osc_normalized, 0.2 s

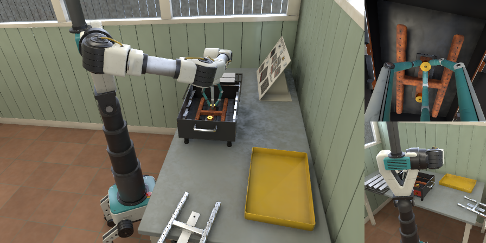R 545 30 87, 0 0 -100, 64 -77 0, 20, tips 0 -16 199, 15 9 199, -14 8 199. Base. Camera 73 -1204 908, 19 80 -57, 95 -28 -9

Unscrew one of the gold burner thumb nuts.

[-0.003, 0.005, 0.000, 0.000, -0.002, 0.722, 0.94, 0.000, 0.000, 0.000, 0.000, 0.000, 0.000, 0.000, 0.000, 0.000, 0.000, 0.000, 0.000]
